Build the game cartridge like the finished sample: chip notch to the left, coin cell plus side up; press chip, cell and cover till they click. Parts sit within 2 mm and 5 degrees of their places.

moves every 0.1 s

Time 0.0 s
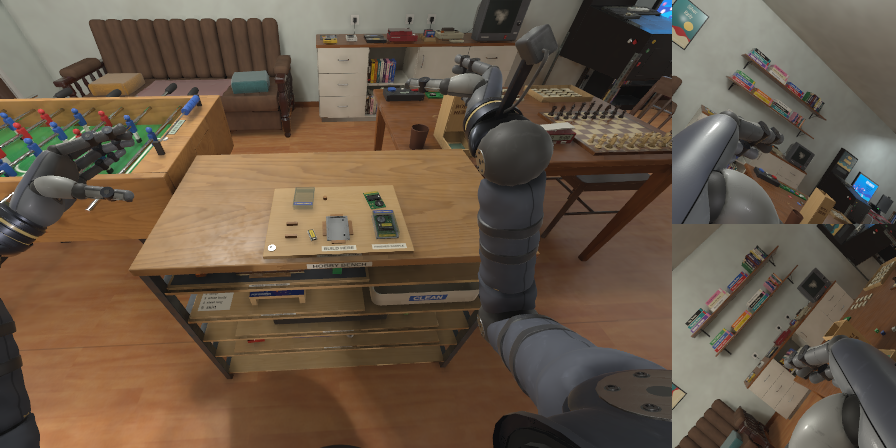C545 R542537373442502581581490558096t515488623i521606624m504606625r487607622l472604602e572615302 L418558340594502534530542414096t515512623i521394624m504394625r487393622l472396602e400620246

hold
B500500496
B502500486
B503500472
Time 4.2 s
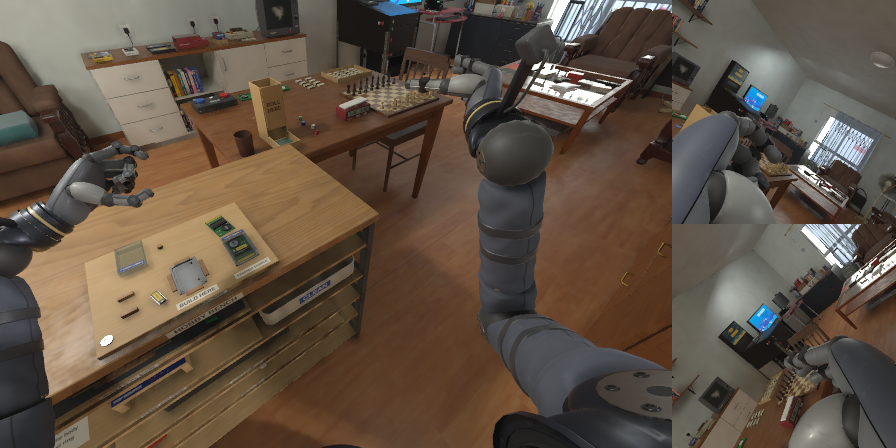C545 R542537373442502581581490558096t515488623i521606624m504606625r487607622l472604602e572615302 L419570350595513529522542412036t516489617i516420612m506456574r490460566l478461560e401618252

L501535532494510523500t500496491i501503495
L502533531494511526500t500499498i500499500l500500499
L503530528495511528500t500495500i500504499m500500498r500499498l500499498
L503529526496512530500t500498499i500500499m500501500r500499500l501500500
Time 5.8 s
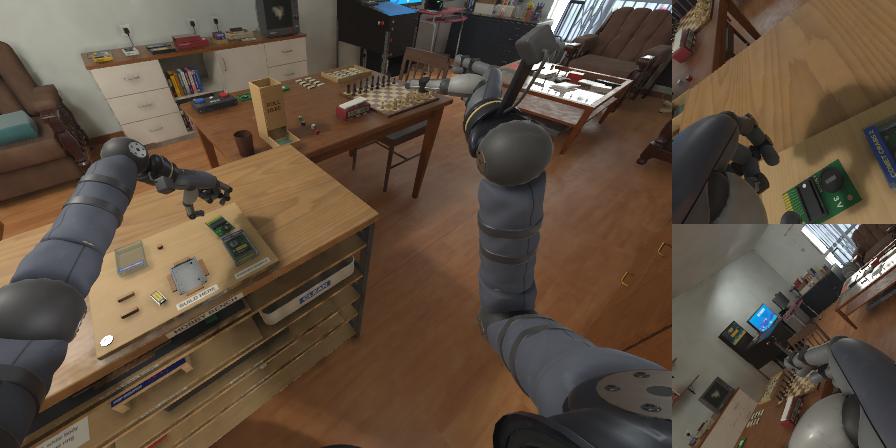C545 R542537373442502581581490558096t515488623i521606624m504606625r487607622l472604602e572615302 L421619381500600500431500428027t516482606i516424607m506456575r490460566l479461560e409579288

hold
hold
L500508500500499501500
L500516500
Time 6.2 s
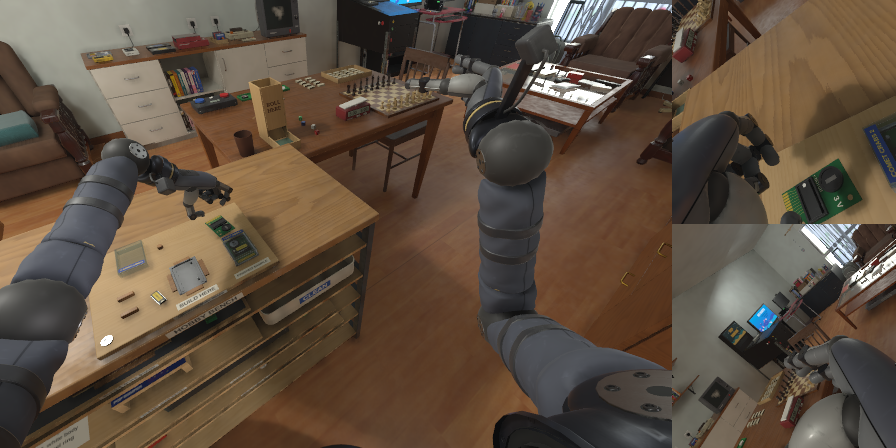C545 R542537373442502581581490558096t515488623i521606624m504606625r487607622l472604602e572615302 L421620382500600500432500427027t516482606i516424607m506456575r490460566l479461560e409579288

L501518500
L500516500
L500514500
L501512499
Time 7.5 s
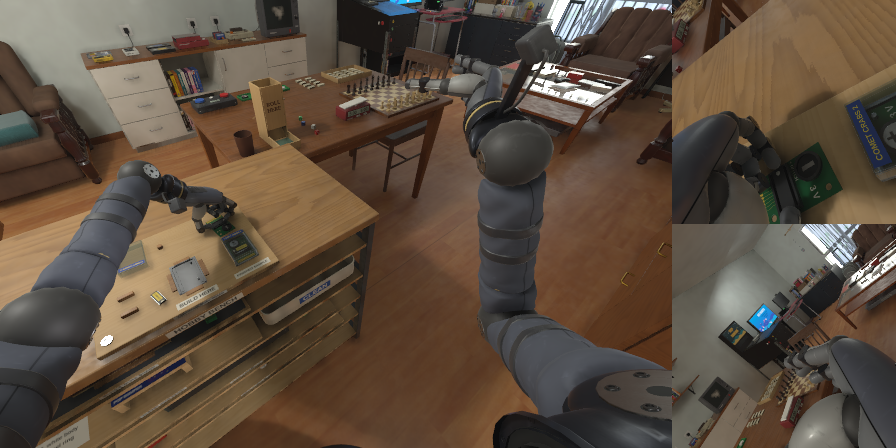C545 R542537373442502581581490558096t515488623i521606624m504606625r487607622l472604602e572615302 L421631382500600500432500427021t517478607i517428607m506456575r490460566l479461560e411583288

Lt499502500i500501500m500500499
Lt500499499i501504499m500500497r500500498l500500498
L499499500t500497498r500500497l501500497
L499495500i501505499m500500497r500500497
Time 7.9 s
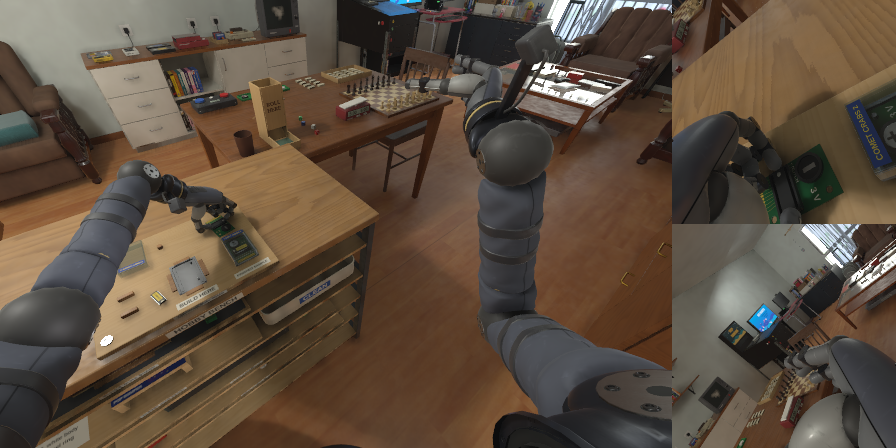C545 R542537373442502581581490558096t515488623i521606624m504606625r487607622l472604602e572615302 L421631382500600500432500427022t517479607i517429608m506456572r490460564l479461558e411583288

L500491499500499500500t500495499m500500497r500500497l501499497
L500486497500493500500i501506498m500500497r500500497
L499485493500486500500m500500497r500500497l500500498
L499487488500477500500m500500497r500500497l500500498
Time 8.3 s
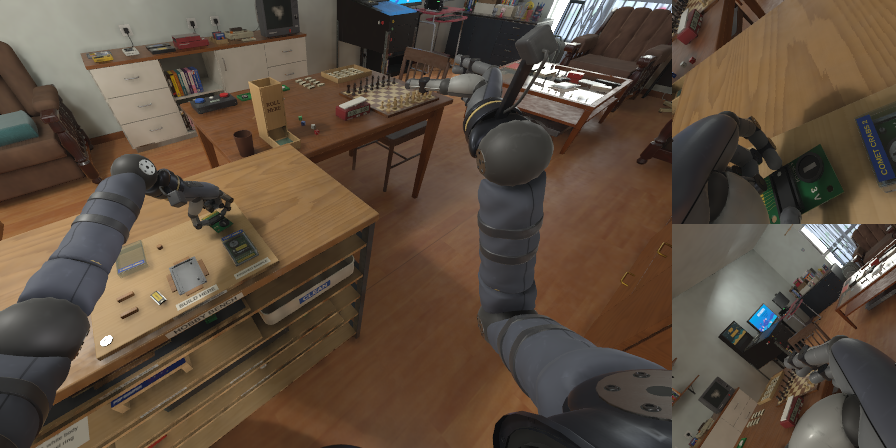C545 R542537373442502581581490558096t515488623i521606624m504606625r487607622l472604602e572615302 L421626380500600500440500420021t517479607i517429608m506456568r490460561l479460555e406586284

L499490484500469499500e475522473
L499493481500464499500m500500497r500499497l500499498
L500495480500462499500
L500495480500461499500
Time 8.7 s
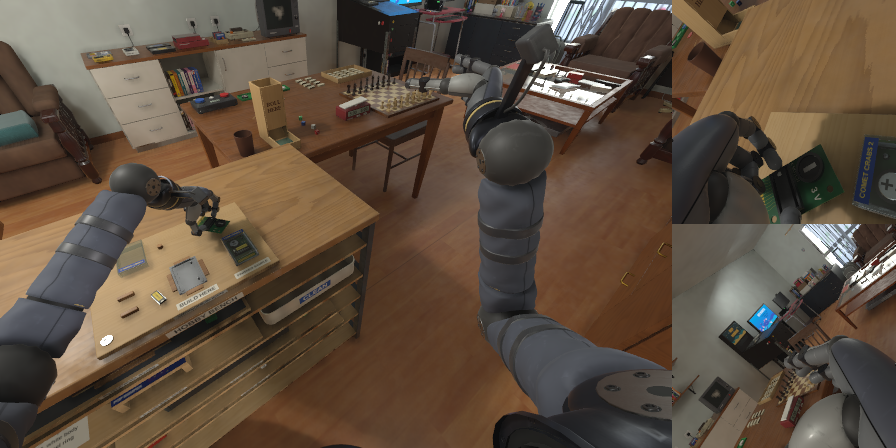C545 R542537373442502581581490558096t515488623i521606624m504606625r487607622l472604602e573615302 L420622372500600500488500401021t517479607i517429608m506456565r490459557l478459552e398595274

L499496480500460499500m500499498r500499499l500499499
L499497480500460499500
L500498480500460499500
L500499481499460499500r499499499
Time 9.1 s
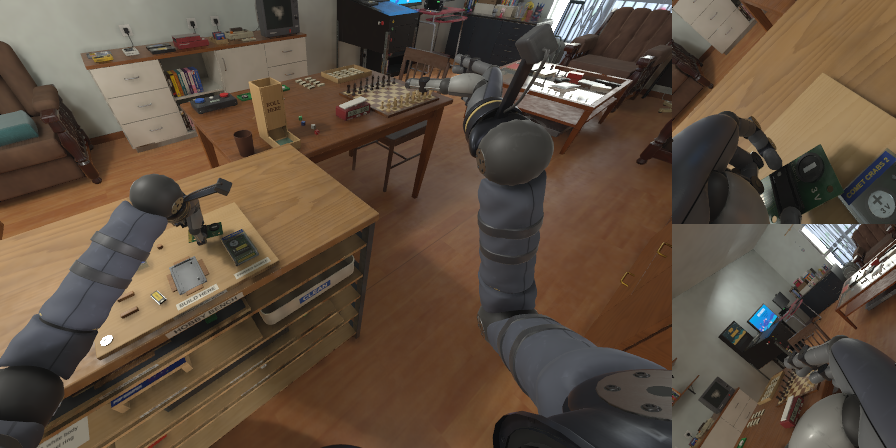C545 R542537373442502581581490558096t515488623i521606624m504606625r487607622l472604602e572615302 L419621363501600502547501412022t517479607i517429608m506455563r490458557l478458551e400601271

L500500481499461500500
L499499480499461500500
L499500481499462500500
L500501486499472500500
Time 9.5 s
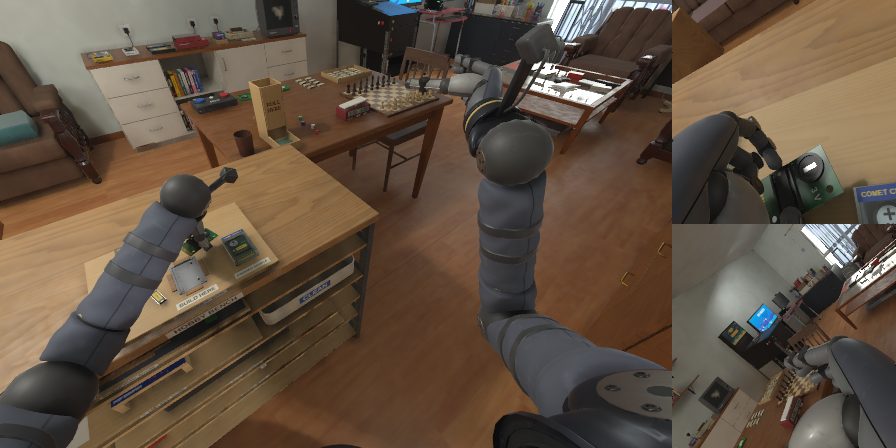C545 R542537373442502581581490558096t515488623i521606624m504606625r487607622l472604602e572615302 L418621355501600503588501453022t517479607i517429608m506455563r490458556l478458551e408604274

L504499495500485500500e496487508
L503499497500491499500e469460510
L497501494499490499500e467456508
L495502492498489499500e482469506
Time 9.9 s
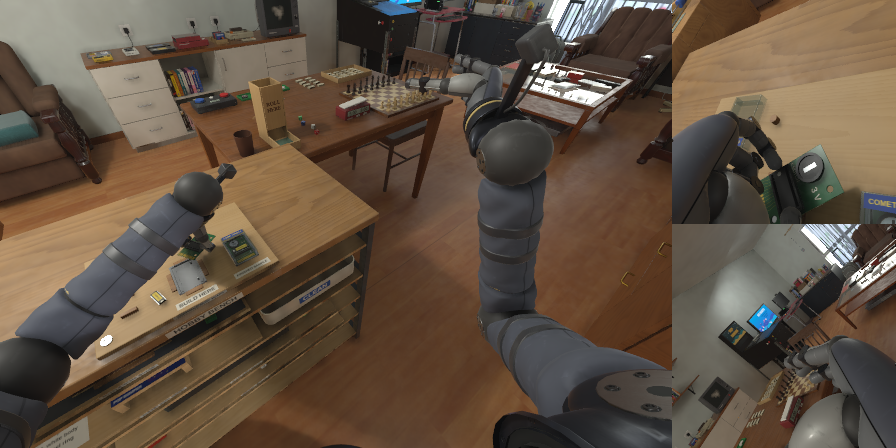C545 R542537373442502581581490558096t515488623i521606624m504606625r487607622l472604602e572615302 L419621352500600503596501471022t517479607i517429608m506455563r490458556l478458551e400592277

L499500494499490499500e490476506
L501499495500491500500e492476506
L500500494500489500500e494475507
L499501489499479499500e496464511
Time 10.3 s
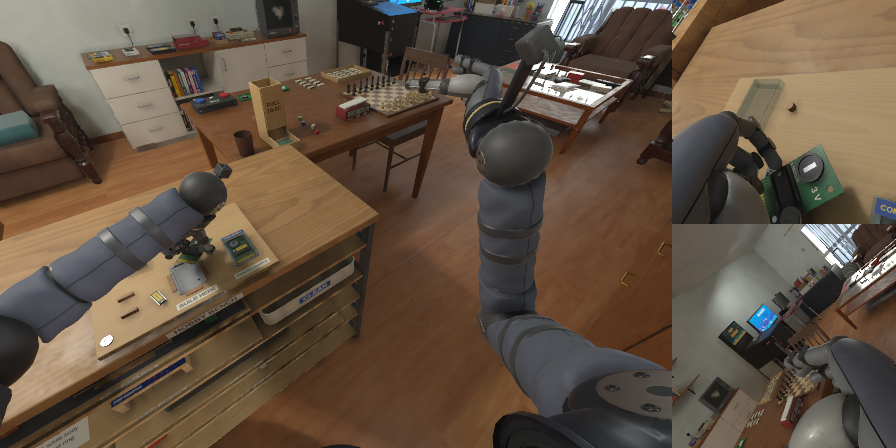C545 R542537373442502581581490558096t515488623i521606624m504606625r487607622l472604602e572615302 L418621350500600503599501487022t517479607i517429608m506455563r490458556l478458551e396582280

L499502483500468499500e499454514
L498503482500463500500e504457513
L498504482500464500500e507469511
L500505485500469500500e507484507
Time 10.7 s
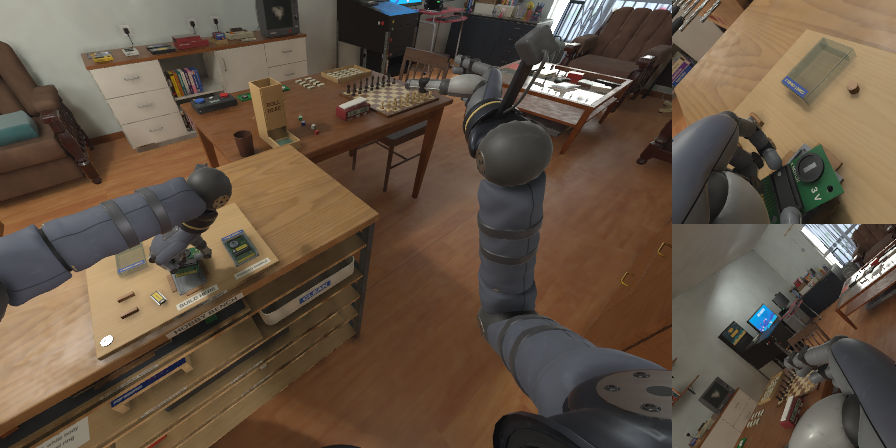C545 R542537373442501581581490558096t515488623i521606624m504606625r487607622l472604602e572615302 L417623342498600503593500538022t517479607i517429608m506455563r490458556l478458551e397564285

L500507488500476499500e505492505
L500508493500485499500e502496501
L500509496500493500500e502500501
Le501500500
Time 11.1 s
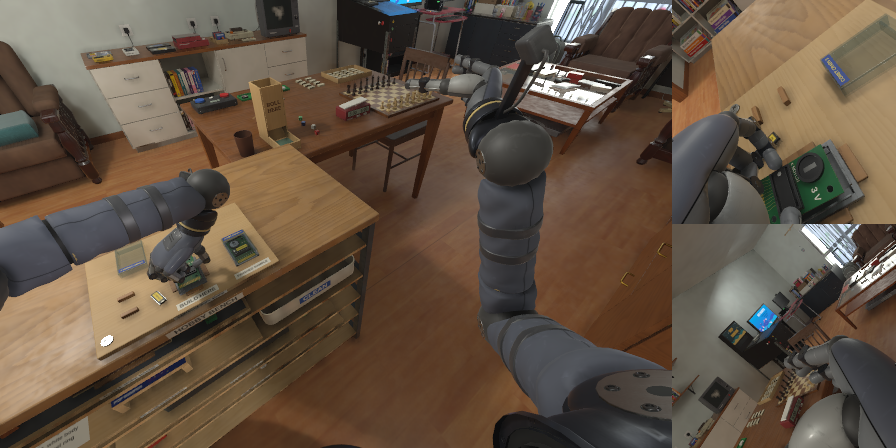C545 R542537373442502581581490558096t515488623i521606624m504606625r487607622l472604602e573615302 L417627338498600503580500560022t517479607i517429608m506455563r490458556l478458551e399563286

hold
hold
L500501500
hold
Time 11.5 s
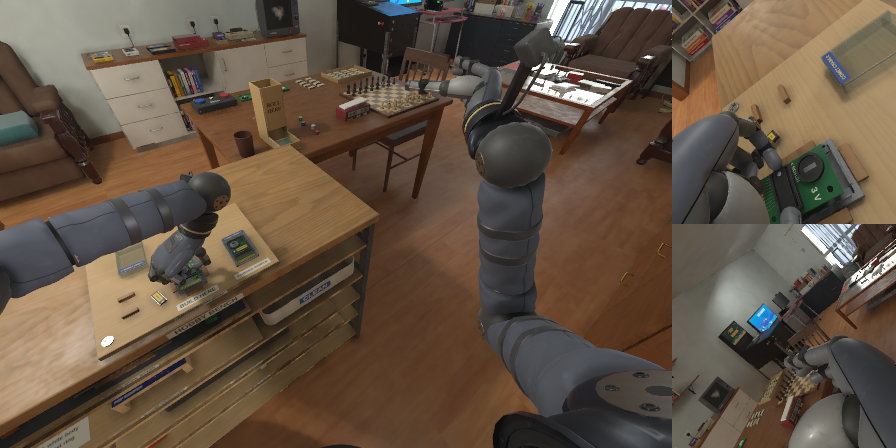C545 R542537373442502581581490558096t515488623i521606624m504606625r487607622l472604602e572615302 L417628338498600503580500560022t517479607i517429608m506455563r490458556l478458551e399563286

hold
L500502501499498500500
L500504502499497500500e505497503
L500505502e504495503
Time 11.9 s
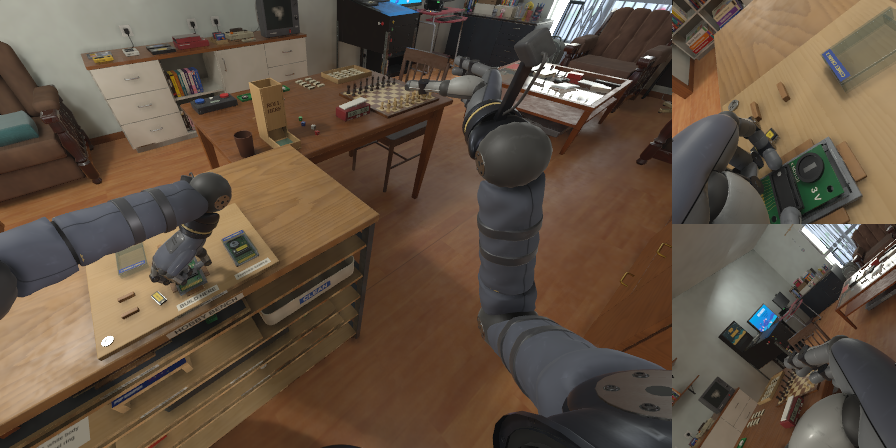C545 R542537373442502581581490558096t515488623i521606624m504606625r487607622l472604602e572615302 L417629339498600502579501562022t517479607i517429608m506455563r490458556l478458551e400563287

L500504501500499500500e502495501
L500503500e503496503
L499502500e501496501
Le500498500
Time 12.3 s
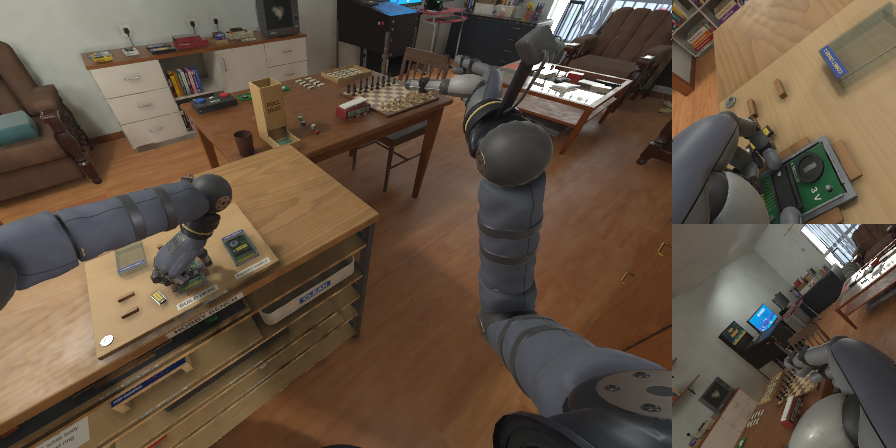C545 R542537373442502581581490558096t515488623i521606624m504606625r487607622l472604602e572615302 L417630339498600502578501562022t517479607i517429608m506455563r490458556l478458551e401561288

L500501500
hold
hold
Lt500498499i500503499
Lt500499500i500501500e501496501
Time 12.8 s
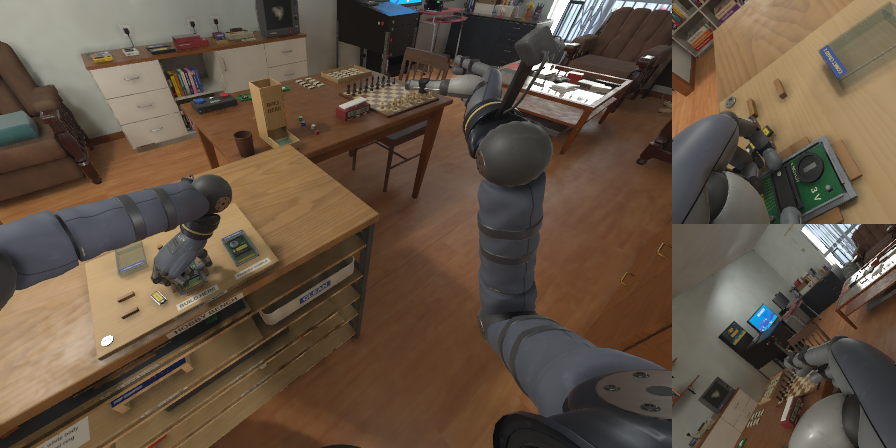C545 R542537373442502581581490558096t515488623i521606624m504606625r487607622l472604602e572615302 L417630339498600502578501562022t517479607i517429608m506455563r490458556l478458551e401561288

L500500500t500502500i500498500
Lt500503500i500497500
hold
Lt500501500m500501505r500500503l500501502
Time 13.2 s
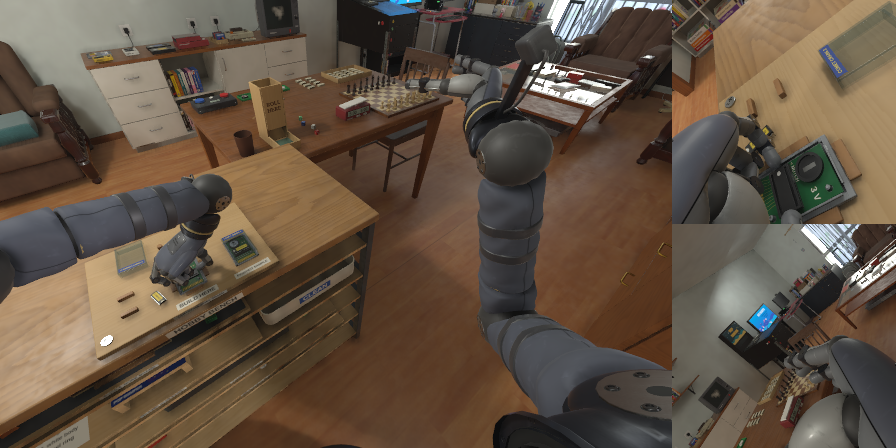C545 R542537373442502581581490558096t515488623i521606624m504606625r487607622l472604602e572615302 L417630339498600502578501562026t517481607i517426608m506455563r490458556l478458551e401559288

L500496500m500502507r500501504l501503503e500495500
L500489500i499500500m500501507r500502507l501502505e500485501
L500480500m500500506l500501503e501475500
L500471500t500499500r500500504l500500502e502467499
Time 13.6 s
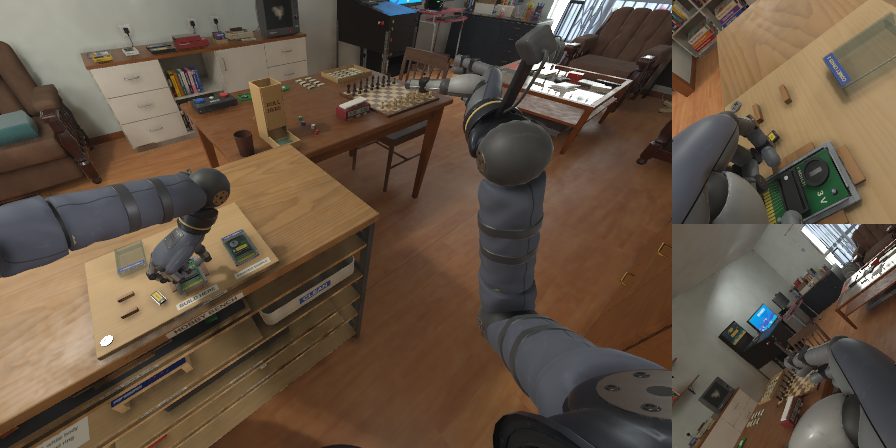C545 R542537373442502581581490558096t515488623i521606624m504606625r487607622l472604602e572615302 L417625339498600502578500562025t517481607i516426608m506457571r490460563l478461556e402553288

L500462499m500500503r500500502l500500502e504462499
L500454499r500500502l501500502e507455497
L500455500e507459495
L500463500r500500501l501500502e506471495
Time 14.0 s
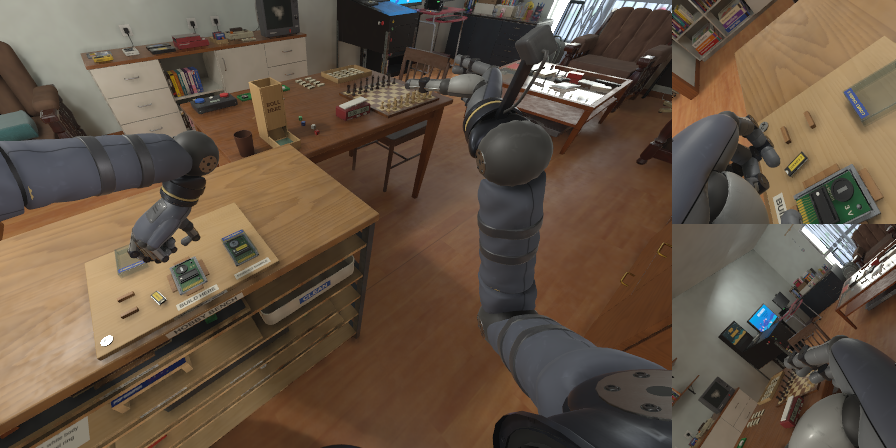C545 R542537373442502581581490558096t515488623i521606624m504606625r487607622l472604602e572615302 L417607339498600502578500562025t517481607i516426608m506457574r490460565l479461558e404535287

L500473500e506478496
L500482500l500500501e505484497
L500490500e503492499
Le502497500
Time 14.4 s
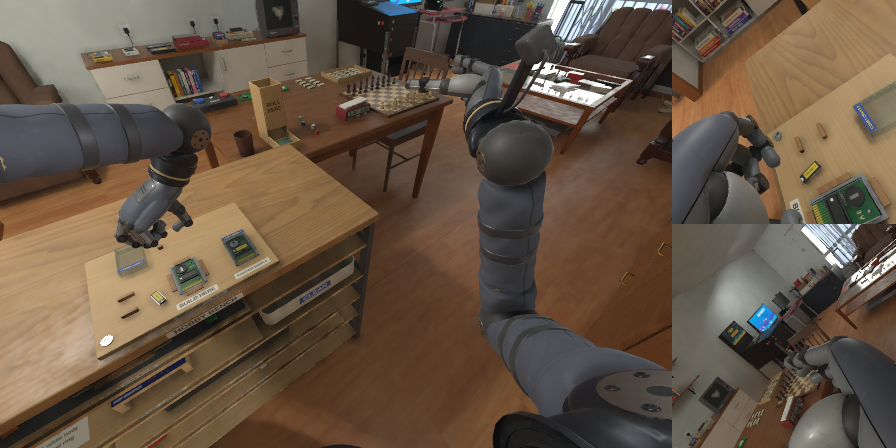C545 R542537373442502581581490558096t515488623i521606624m504606625r487607622l472604602e572615302 L417598339498600502578500562024t517481607i516426608m506457574r490460566l479461560e406528285

hold
hold
hold
L501502500499501499500
L503506498498505498500e496506500
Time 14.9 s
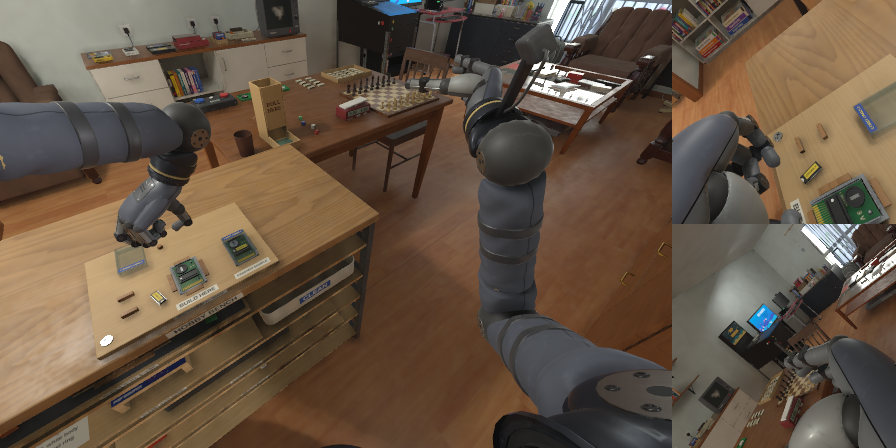C545 R542537373442502581581490558096t515488623i521606624m504606625r487607622l472604602e572615302 L417598339498600501579501562024t517480607i516426608m506457574r490460566l478461560e406528286

L507512496497510496500e492511500
L509517495495515494500e488519500
L512520494494519492500e485525499
L513522493494523491500e483529497
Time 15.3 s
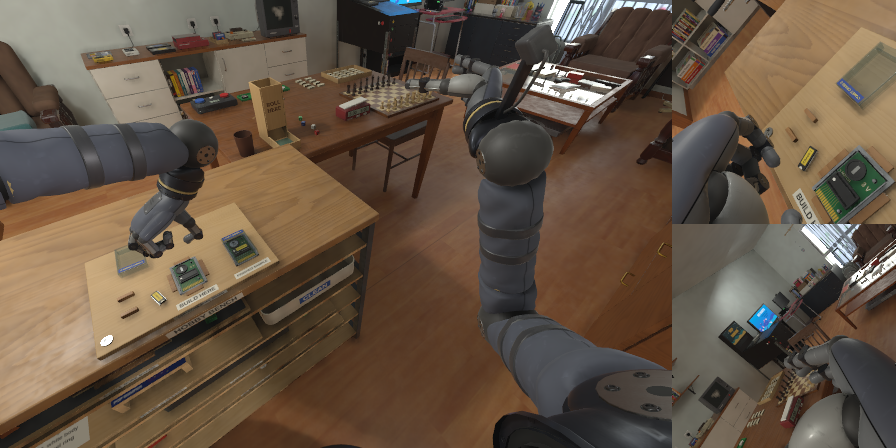C545 R542537373442502581581490558096t515488623i521606624m504606625r487607622l472604602e572615302 L422605336507600494590497543024t517480607i516426608m506457574r490460566l478461560e401536286

L514522492495526490500e481533495
L513520492497528489500e478537491
L511516493499529489500e477542488
Re500500500 L506511493501529491500e478543484
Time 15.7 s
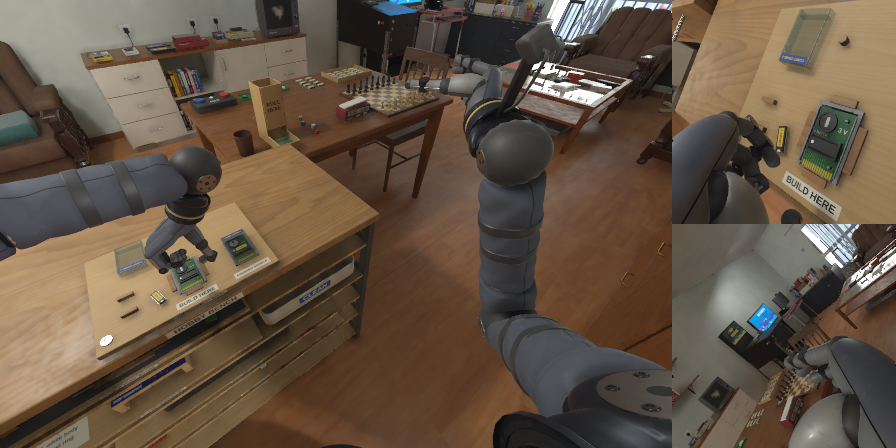C545 R542537373442502581581490558096t515488623i521606624m504606625r487607622l472604602e572615302 L428614333517597483599483503024t517480607i516426608m506457574r490460566l478461560e392553282

L500506494504527493500e478539480
L494501495506525495500e480541477
L487496495508522498500e481537474
L481494494509518501500e483534472
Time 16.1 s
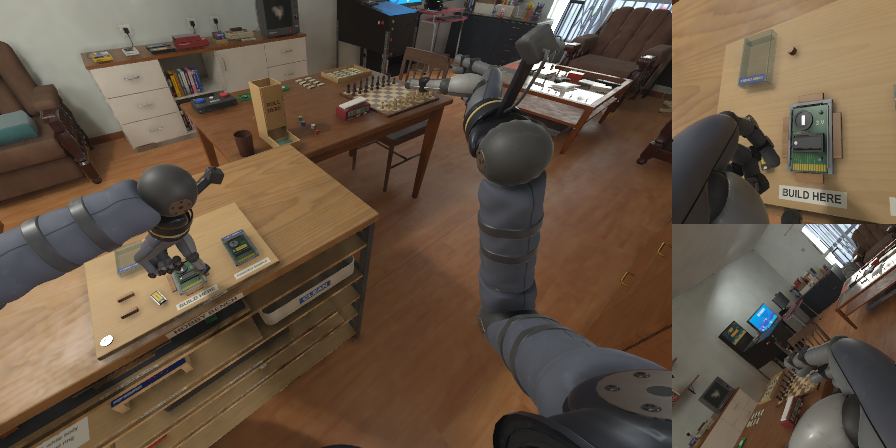C545 R542537373442502581581490558096t515488623i521606624m504606625r487607622l472604602e572615302 L425614330518597484591478464024t517480607i516426608m506457574r490460566l478461560e383569272

L477490493509515503500e485529472
L474488493508512505500e488526473
L473488492508509507500e490521475
L475489491507506507500e491516477
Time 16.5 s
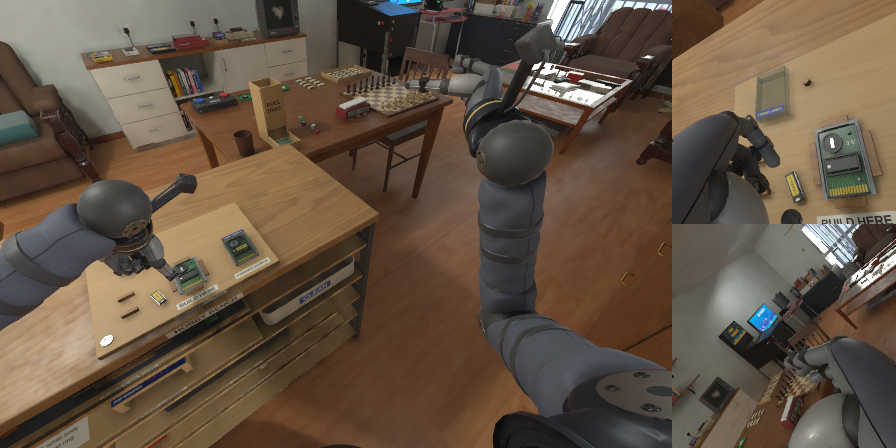C545 R542537373442502581581490558096t515488623i521606624m504606625r487607622l472604602e573615302 L414609328509599494583490445024t517480607i516426608m506457574r490460566l478461560e377581260

L478490492505504507500e494512482
L484492494503503506500e496508487
L490495496502502504500e498505492
Le498501496
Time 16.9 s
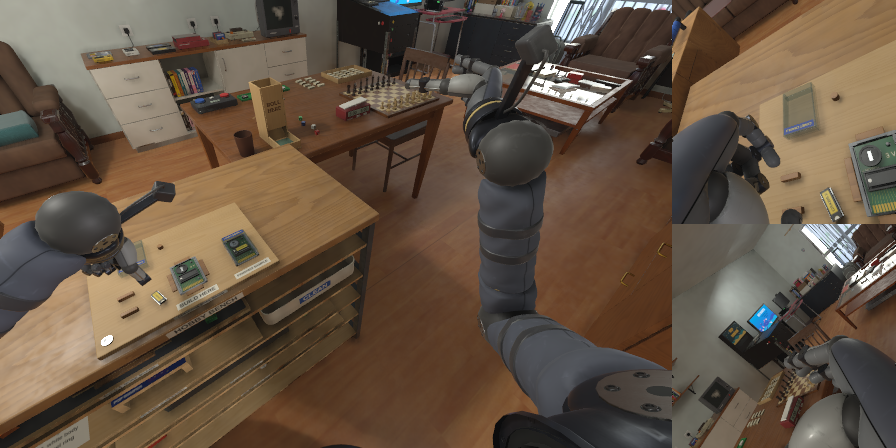C545 R542537373442502581581490558096t515488623i521606624m504606625r487607622l472604602e573615302 L406606325500600500581500441024t517480607i516426608m506457574r490460566l478461560e375585254

hold
L500500500
hold
Lt500501500i500499500
L501505500
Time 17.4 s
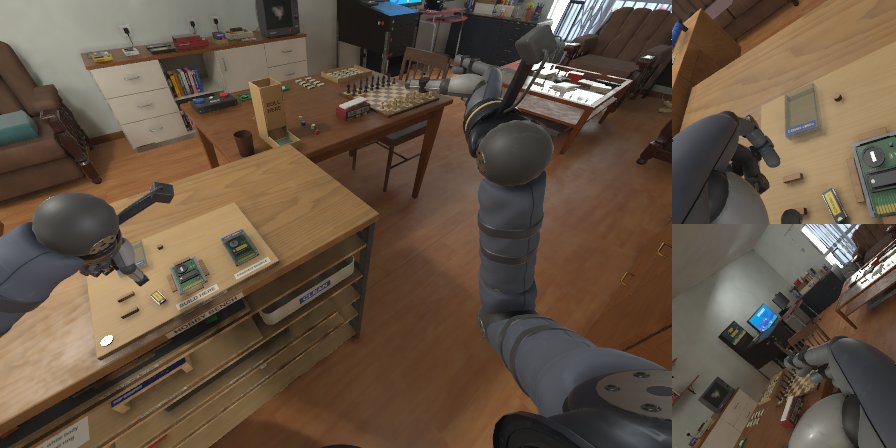C545 R542537373442502581581490558096t515488623i521606624m504606625r487607622l472604602e572615302 L405606325500600500581500441025t517481607i516426608m506457574r490460566l478461560e374584254

L501512500e497496497
L500521500e496498494
L499528500e499506492
L501532499e501512492
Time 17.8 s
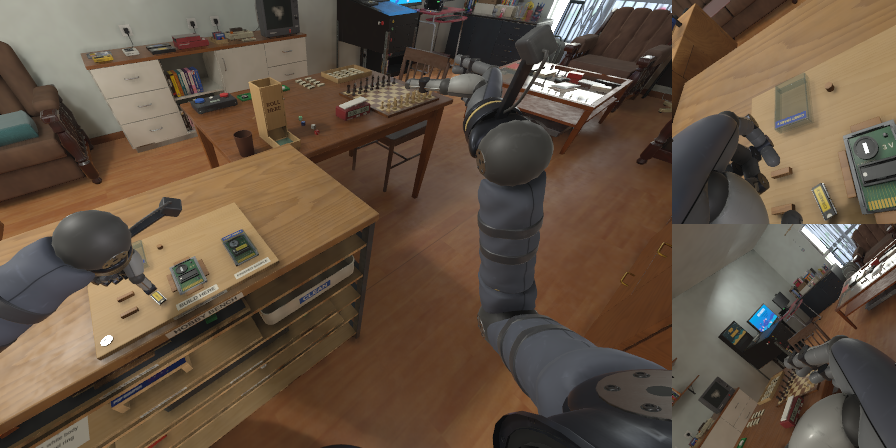C545 R542537373442502581581490558096t515488623i521606624m504606625r487607622l472604602e572615302 L406615325500600500581500441026t517481607i516425608m506457574r490460566l478461560e374585251

L501530499e501511493
L500524500
L500516500
L500508500
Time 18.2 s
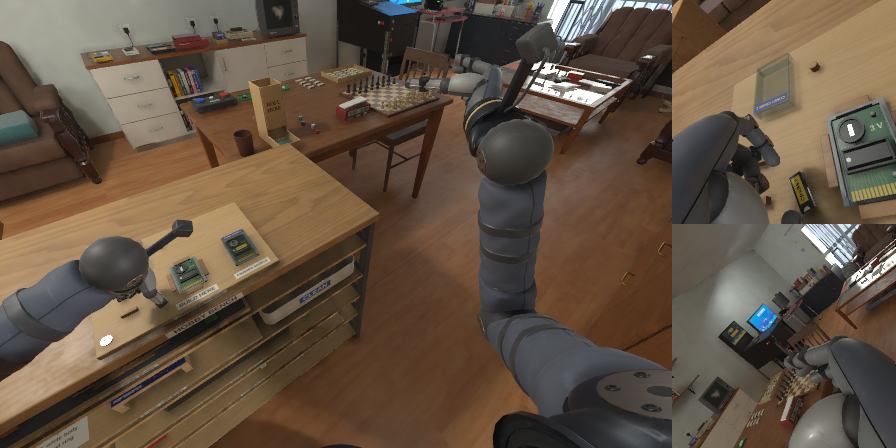C545 R542537373442502581581490558096t515488623i521606624m504606625r487607622l472604602e572615303 L406625325500600500581500441026t517481607i516425608m506457574r490460566l478461560e374589249

hold
hold
L500503500500499499500
L500508501
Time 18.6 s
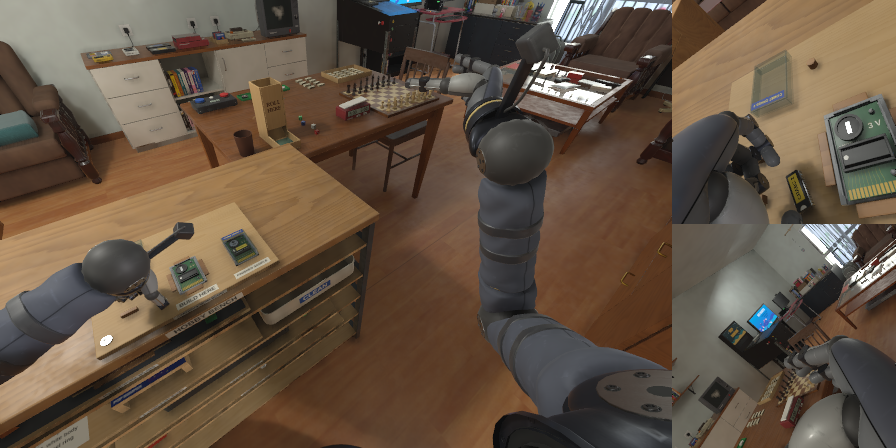C545 R542537373442502581581490558096t515488623i521606624m504606625r487607622l472604602e572615303 L406626325500600500581500441026t517481607i516425608m506457574r490460566l478461560e374589249

L500510501500500500500
L500510500
L500508500
L500505500
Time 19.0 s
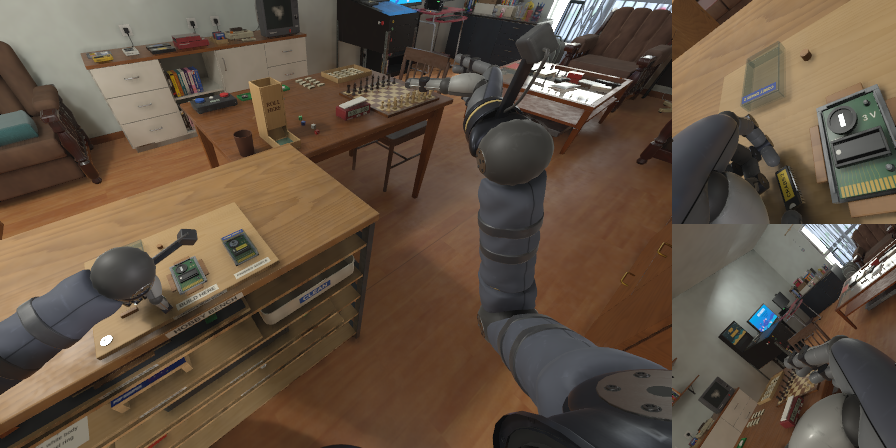C545 R542537373442502581581490558096t515488623i521606624m504606625r487607622l472604602e572615303 L406630325500600500581500441026t517481607i516425608m506457574r490460566l478461560e375591248

L500502500
hold
hold
Lt500496500i500505500
Lt500495500
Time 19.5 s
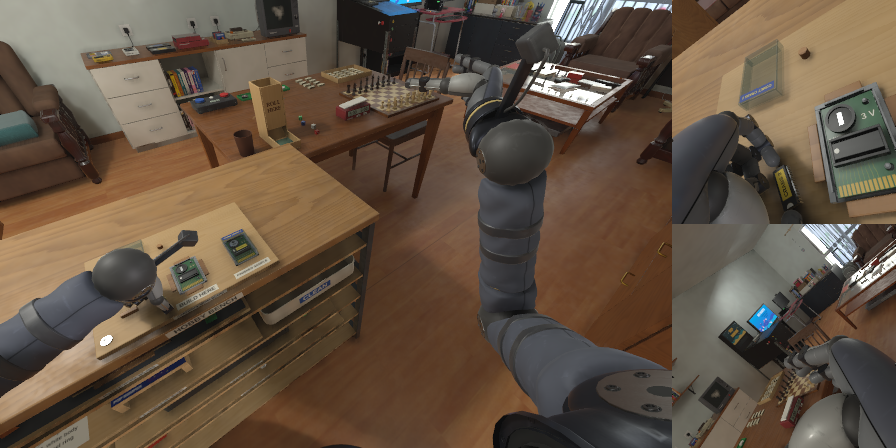C545 R542537373442502581581490558096t515488623i521606624m504606625r487607622l472604602e572615303 L406631325500600500581500441024t517481607i516426608m506457574r490460566l478461560e375591248

Li501505500
Li501505500
Lt500502499i501502499
Lt500501499i500502499m500500497r500500498l500499498
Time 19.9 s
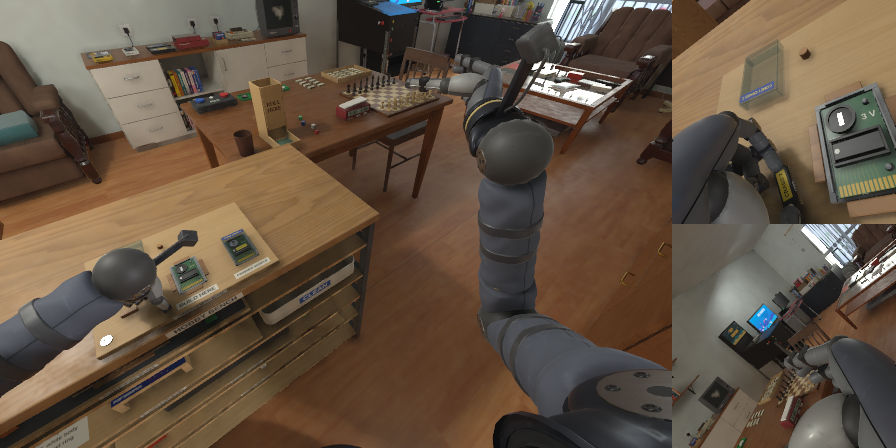C545 R542537373442502581581490558096t515488623i521606624m504606625r487607622l472604602e572615303 L406631325500600500581500441020t516478607i517431608m506457574r490460566l478461560e375591248

Lr500500497l501500497
L501496500t500496499i500503499m500500497r500500497l501500497
L501491500500502500500m500500497r500500497l501500498
L502489502500509500500m500500497l500499498
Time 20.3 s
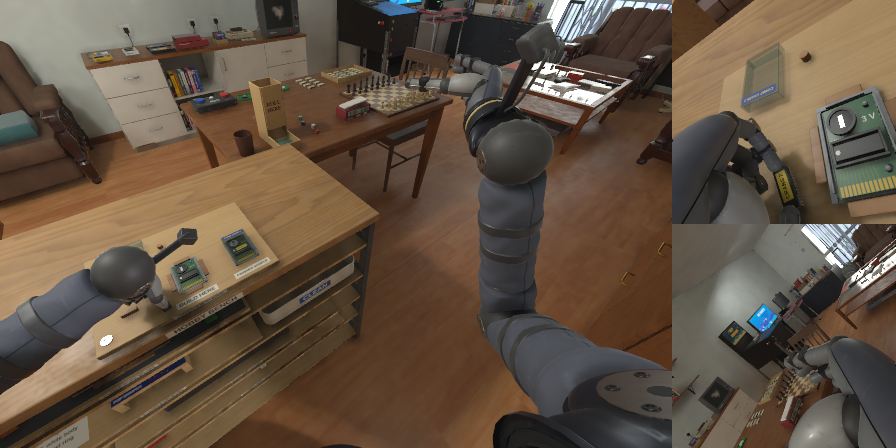C545 R542537373442502581581490558096t515488623i521606624m504606625r487607622l472604602e572615302 L406629325500600500580500440019t516478606i517431608m506457570r490460562l479461556e375591248

L503490504500517500500r500499498
L505491507500526500500m500499498l500499499
L507492509501533499500r500499498e488485485
L507494510501538499500e488484484
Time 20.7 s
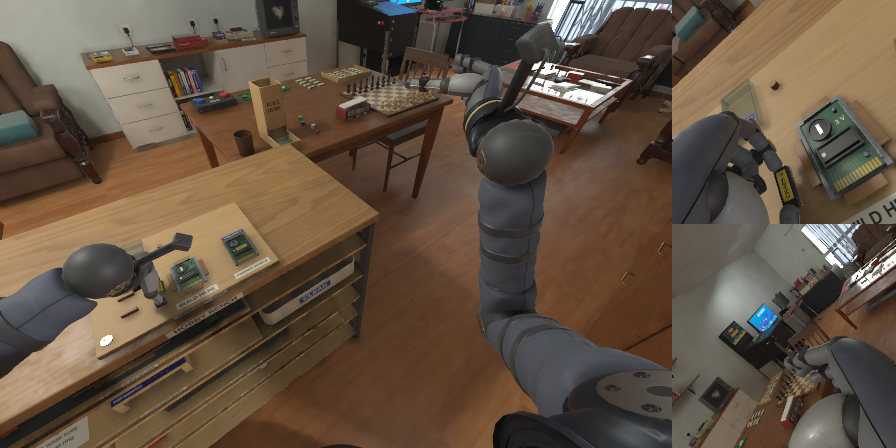C545 R542537373442502581581490558096t515488623i521606624m504606625r487607622l472604602e572615302 L408626328501600500553500415019t517477607i517431608m506456567r490459560l478459555e371586244

L508496510500540500500e490487486
L508497510500541499500e493490490
L508498510501541499500e495490495
L508499511501541499500
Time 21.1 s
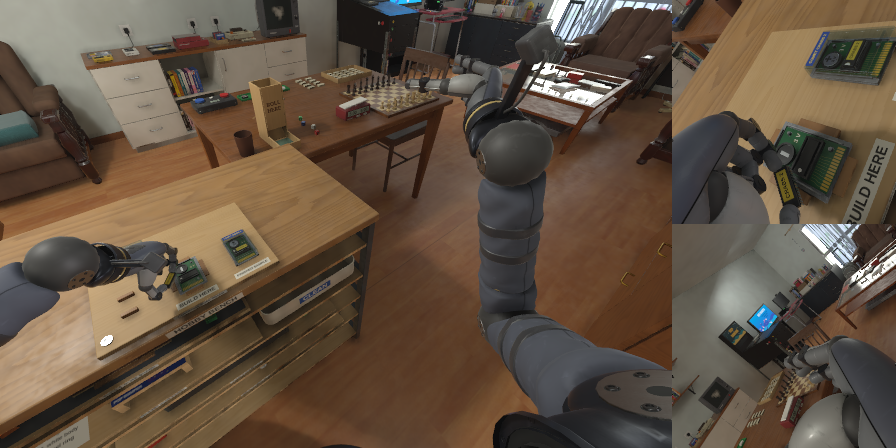C545 R542537373442502581581490558096t515488623i521606624m504606625r487607622l472604602e572615302 L412624333501600499494499400019t517477607i517431608m506456567r490459560l478459555e367581240

L508500511500541499500
L508501511500540499500
L508502510501537499500
L506502508501531499500
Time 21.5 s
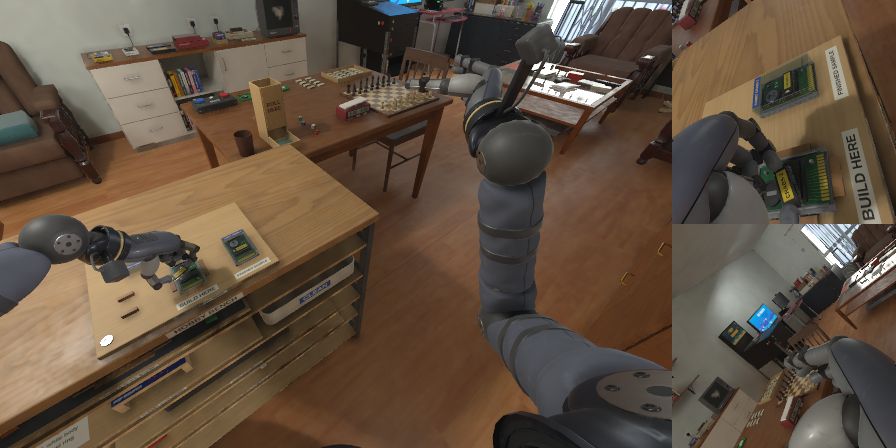C545 R542537373442502581581490558096t515488623i521606624m504606625r487607622l472604602e572615302 L416625337501600499439500421019t517477607i517431608m506456567r490459560l478459555e370580247

L505503506500525500500
L503506503500516500500
L502508501500507500500
L500505500500502500500
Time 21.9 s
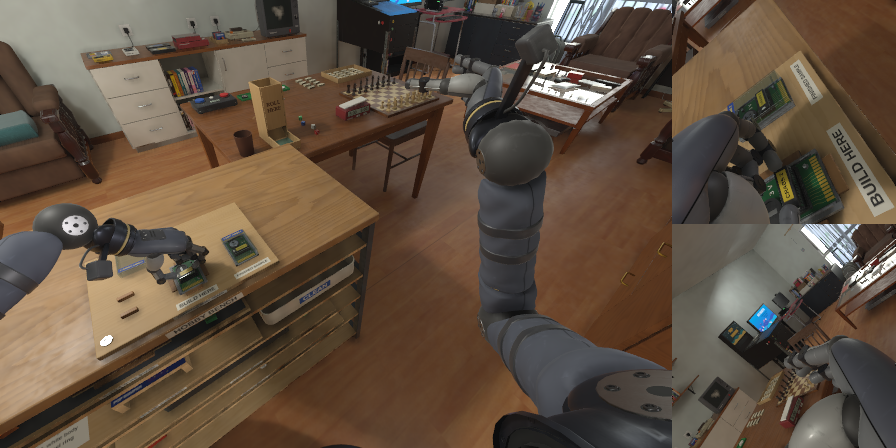C545 R542537373442502581581490558096t515488623i521606624m504606625r487607622l472604602e572615302 L417627339502600499421500439019t517477607i517431608m506456567r490459560l478459555e373582252

hold
hold
hold
L500502501493498500500
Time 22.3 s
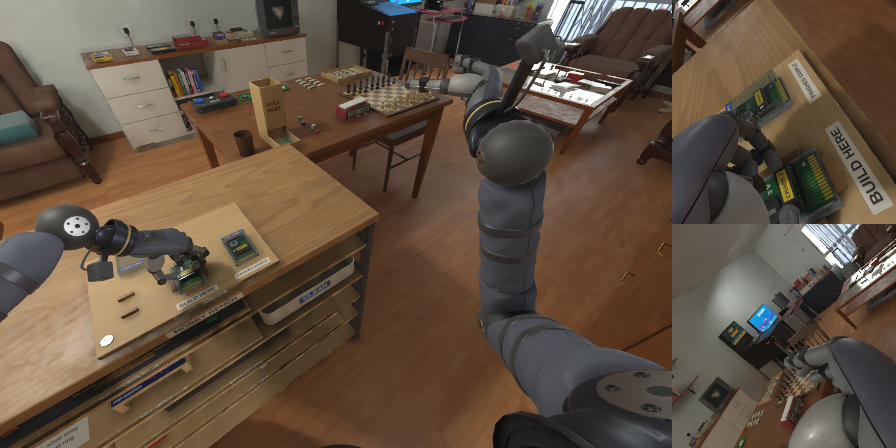C545 R542537373442502581581490558096t515488623i521606624m504606625r487607622l472604602e572615302 L417627339502600497421500439019t517477607i517431608m506456567r490459560l478459555e373583252

L500503502487496499500
L501502502490497499500
L500501501
L500502499
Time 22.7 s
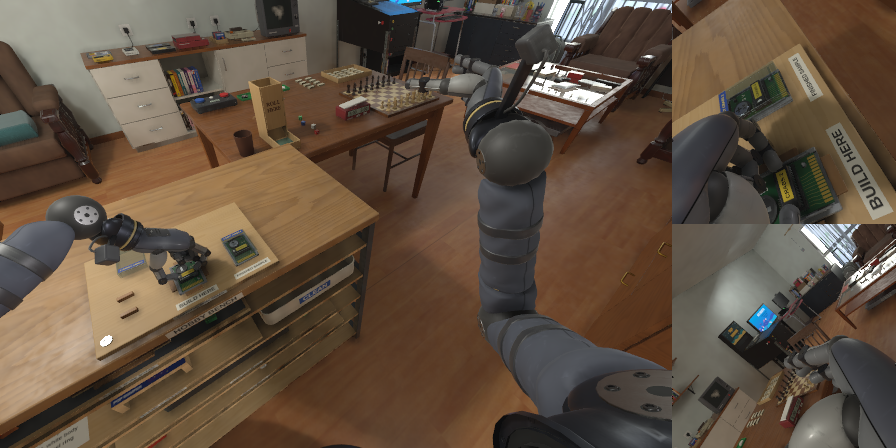C545 R542537373442502581581490558096t515488623i521606624m504606625r487607622l472604602e572615302 L417628339503599486423493437019t517477607i517431608m506456567r490459560l478459555e375582257

L500502499
hold
hold
Lt500499500i500502500
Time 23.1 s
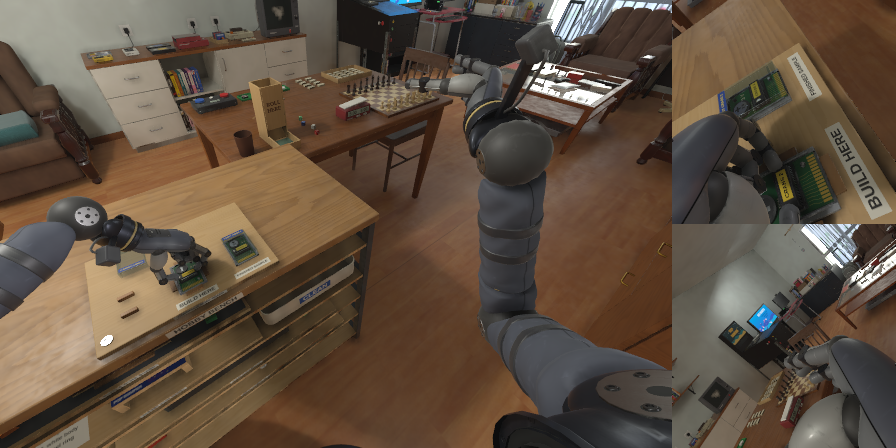C545 R542537373442502581581490558096t515488623i521606624m504606625r487607622l472604602e572615302 L417629339503599486423493437019t517477606i517431608m506456567r490459560l478459555e375582257

Lt500500501i500501500
Lt500502500i500499500
Lt500503500i500497500
hold
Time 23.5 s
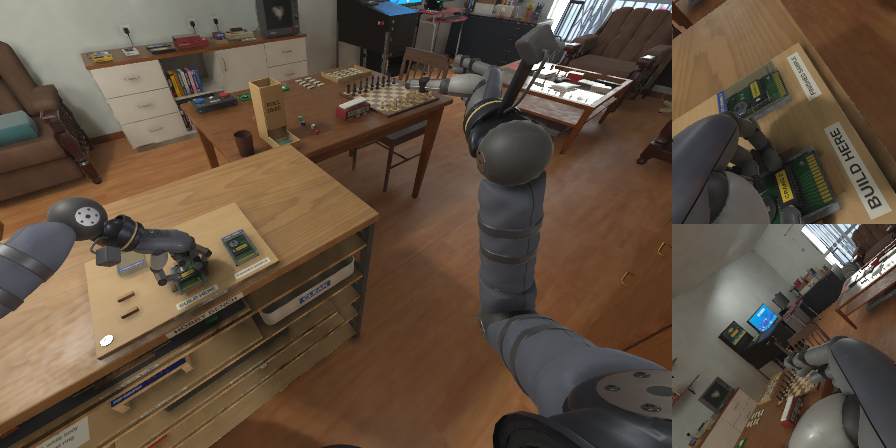C545 R542537373442502581581490558096t515488623i521606624m504606625r487607622l472604602e572615302 L417629339503599486423493437022t517479607i517429608m506456567r490459560l478459555e375582257

Li500497500
L500499500m500500502r500500502l500501501
Lm500501504r500501503l500500502
L500498500m500501505r500502503l500500502
L500496500m500500504r500501503l500500502
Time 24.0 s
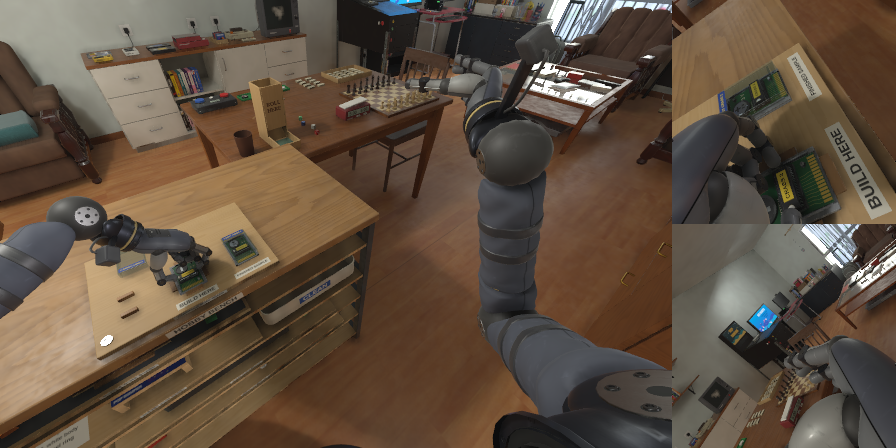C545 R542537373442502581581490558096t515488623i521606624m504606625r487607622l472604602e572615302 L417628339503599486423493437023t517480607i517426608m506457572r490460563l478460557e375582257

L500495499504500501500m500500503
L500496499512500502500r500500502l500500501
L500497499513500502500l500500501
L500498499r500499502
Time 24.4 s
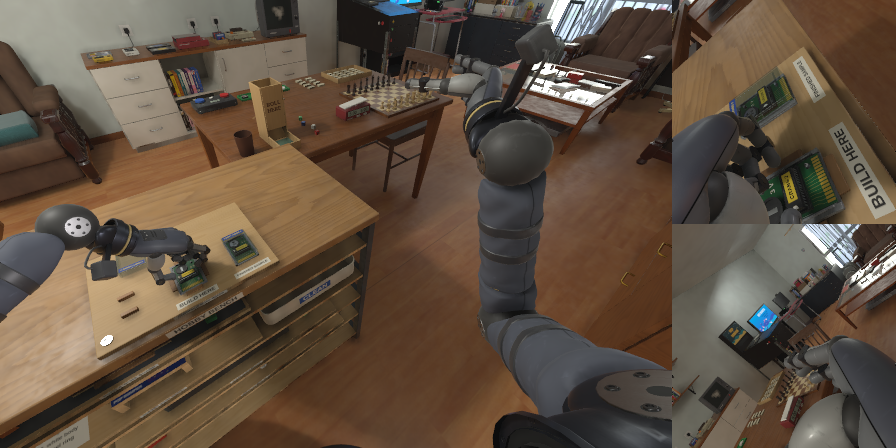C545 R542537373442501581581490558096t515488623i521606624m504606625r487607622l472604602e573615303 L417627340500600500423500437024t517480607i517426608m506457574r490460565l478460558e373582252

Ll501501502
L500500501500500500500
L500500500
Lt500494500i500505500
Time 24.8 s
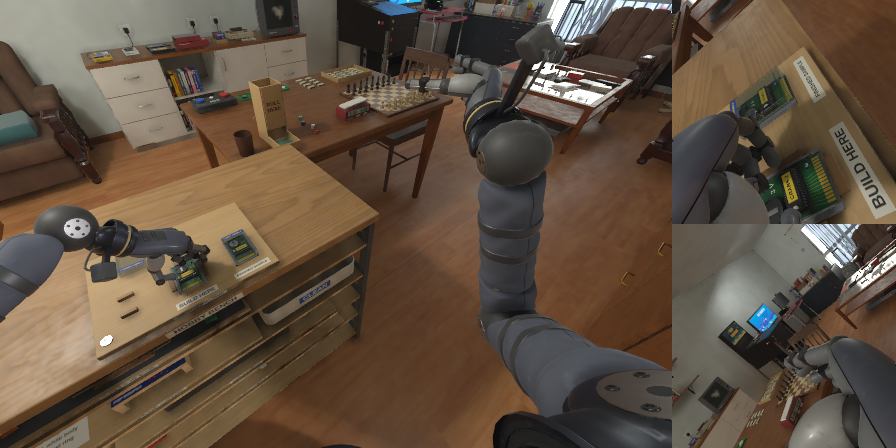C545 R542537373442502581581490558096t515488623i521606624m504606625r487607622l472604602e572615302 L417627339500600500423500437024t517480607i517426608m506457574r490459566l479461560e372583251

L500501500
Li500505500
L500502500i501505500
L500502500
